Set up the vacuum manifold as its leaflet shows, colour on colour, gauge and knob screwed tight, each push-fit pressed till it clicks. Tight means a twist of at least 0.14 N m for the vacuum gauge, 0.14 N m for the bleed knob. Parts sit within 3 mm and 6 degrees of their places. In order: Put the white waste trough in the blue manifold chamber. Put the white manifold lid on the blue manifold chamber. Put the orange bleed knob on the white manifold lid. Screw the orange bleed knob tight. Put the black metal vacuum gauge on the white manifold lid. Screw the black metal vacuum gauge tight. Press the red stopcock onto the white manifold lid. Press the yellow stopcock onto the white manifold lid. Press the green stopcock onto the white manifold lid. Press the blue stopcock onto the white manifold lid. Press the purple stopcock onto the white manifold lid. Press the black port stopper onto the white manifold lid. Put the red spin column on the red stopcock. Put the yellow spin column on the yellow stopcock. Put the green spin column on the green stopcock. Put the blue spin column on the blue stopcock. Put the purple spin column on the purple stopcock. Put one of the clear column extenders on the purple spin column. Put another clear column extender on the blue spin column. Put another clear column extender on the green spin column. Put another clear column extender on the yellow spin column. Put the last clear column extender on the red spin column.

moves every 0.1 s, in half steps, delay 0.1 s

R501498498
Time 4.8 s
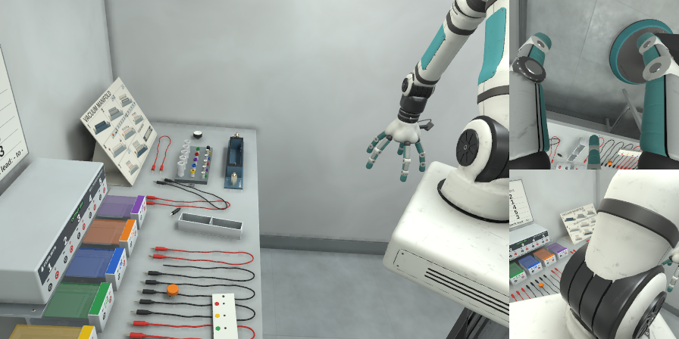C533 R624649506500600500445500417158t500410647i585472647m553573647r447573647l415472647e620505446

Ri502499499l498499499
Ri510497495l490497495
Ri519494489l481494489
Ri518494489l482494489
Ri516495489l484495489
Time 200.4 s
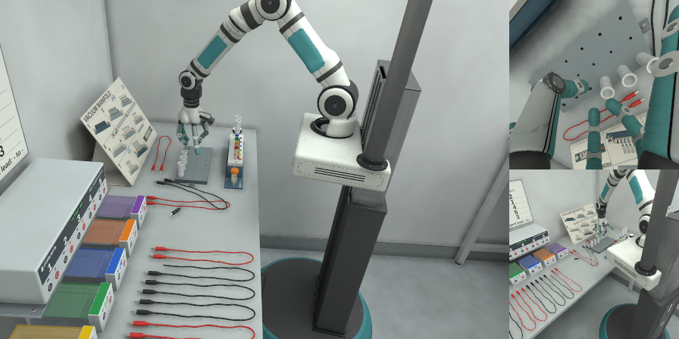C533 R451687576501600500400501499034t500475646i612464630m515520646r486520646l387464629e516551554

R485544493
R498532499
R502516501
hold
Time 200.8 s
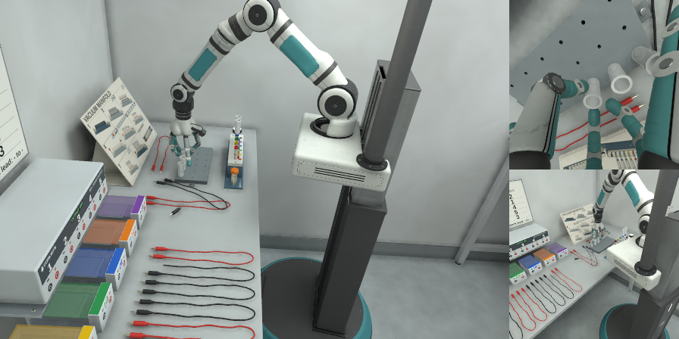C533 R448696575500600500400500499034t500475646i612464630m515520646r486520646l387464629e511556554

hold
hold
R503500503t500502500i501499499m498498500r501498500
R505504504t500506500m496495500r503495500
R505502504t500509500m494492500r505492500
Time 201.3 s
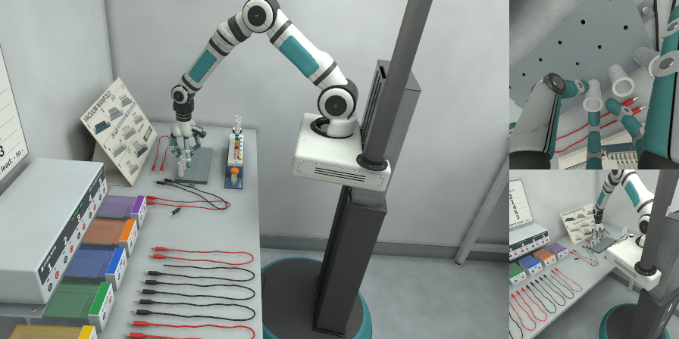C533 R448697575500600500400500499030t500477646i612464630m513519647r487518646l387464629e511557554

Rt500504500i501500499m499498500r502498500
Rt500506497i499500501m496494497r504495497l502500501
R502496501t500514491i497501503m492489492r508489492l504501504
R502486501t500522486i494502505m487482488r512483488l506502505
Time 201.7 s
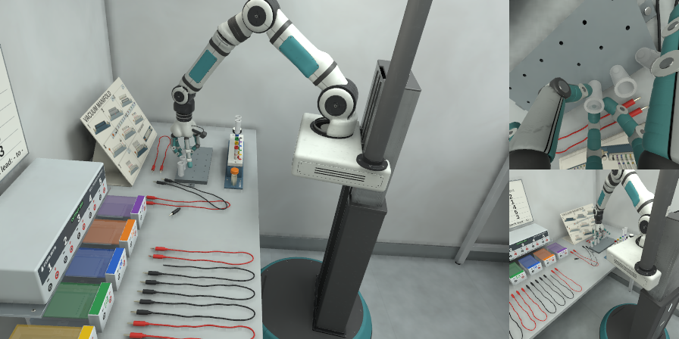C533 R448697575500600500400500499018t500483645i611464631m510514646r490514645l389464631e511556555

R504474501t500521486i493503506m488483487r512483488l506502505
R516460503i493502505m488484488l506502505
R531450507i494502505l506502505
R551442511i494502504l506502504
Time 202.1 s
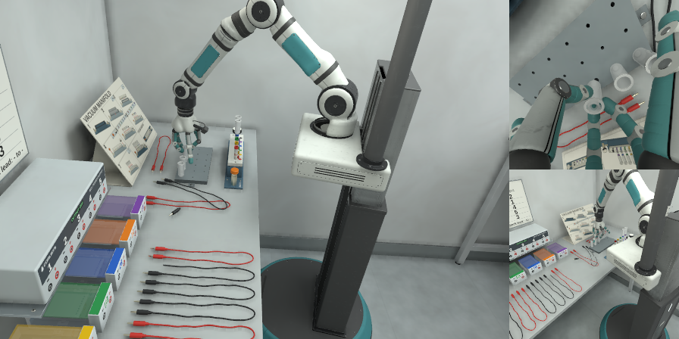C533 R451689576500600500400500499016t500484644i603466637m509513645r490513645l396466637e516551554

R566438516i494502504l506502504
R576438517t500520487l506502504
R580440518i495502503l507502504
R580440518
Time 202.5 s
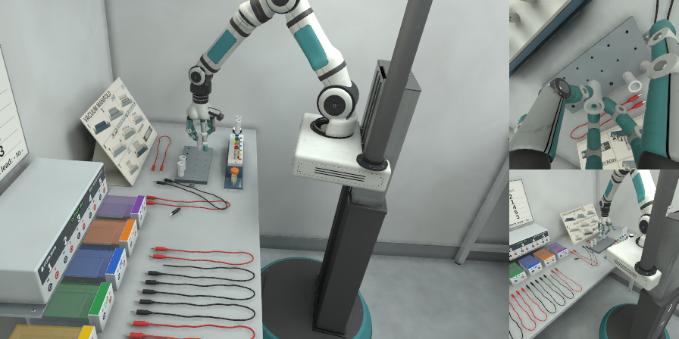C533 R465677579500600500400500499016t500484644i598468641m509513645r490513645l402468641e527541553

R580440518i496501502
R580440518i497501502l503501502
R580442518
R582448519i497501501l503501501
